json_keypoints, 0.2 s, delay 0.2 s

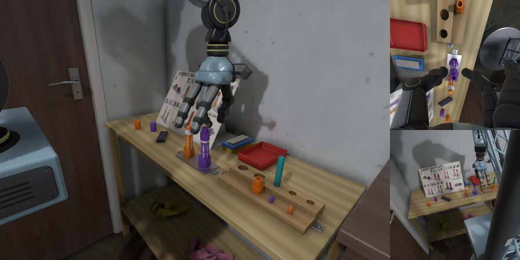R 584 -52 984, 0 -1 -100, -100 -4 0, 31, tips 0 -28 175, 30 113 166, 0 26 178, -30 113 166. Camera 134 -455 1179, 63 69 -36, 74 -67 1
{"arm": {"points": [584.3, -51.1, 1103.9, 609.8, -50.7, 983.9, 559.1, -52.9, 983.8], "thumb": [0.0, -28.3, 175.0], "index": [30.3, 113.1, 165.9], "middle": [0.0, 25.7, 177.6], "ring": [-30.3, 113.2, 165.9]}}

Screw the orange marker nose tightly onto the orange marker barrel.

{"arm": {"points": [583.9, -129.6, 1103.4, 606.0, -113.8, 983.5, 564.2, -146.3, 983.2], "thumb": [0.0, -29.3, 175.2], "index": [30.3, 124.1, 157.9], "middle": [0.0, 26.3, 177.8], "ring": [-30.3, 124.2, 157.9]}}
